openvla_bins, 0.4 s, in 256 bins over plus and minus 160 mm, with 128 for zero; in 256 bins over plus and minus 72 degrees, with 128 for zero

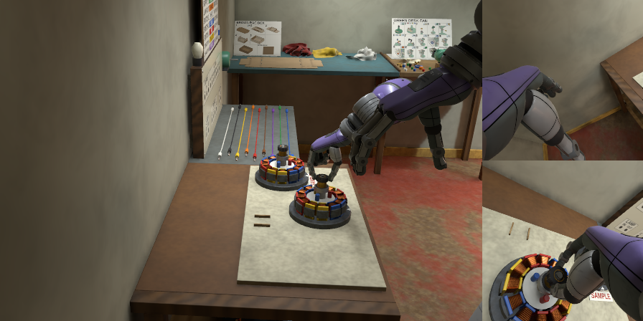R 223 40 1320, -1 92 39, -90 -18 40, 15, tips 16 26 124, 23 66 125, 6 45 63, -10 43 56. L 223 1 685, -1 92 39, 100 1 0, 96, tips 15 12 123, 21 -106 124, 4 -106 125, -13 -107 122. Base. Camera 684, 1 -92 -39

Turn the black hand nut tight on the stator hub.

128 128 129 128 139 133 0 129 128 128 128 130 130 128 128 128 128 128 128 128 128 128 128 128 128 255 128 128 128 128 128 128 128 128 128 128 128 128 128 128 128
